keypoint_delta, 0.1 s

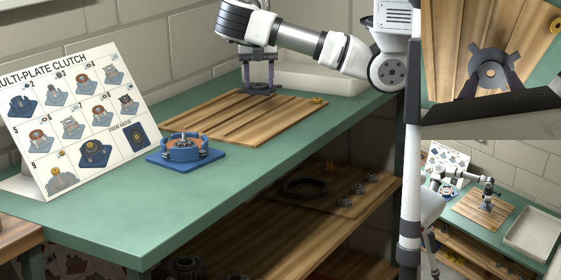R 111 556 1967, 0 100 0, 100 0 -7, 56. Base. Camera 649, -2 35 94, 100 6 0

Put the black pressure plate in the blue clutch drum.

R471495453510500495491500505 B500500500
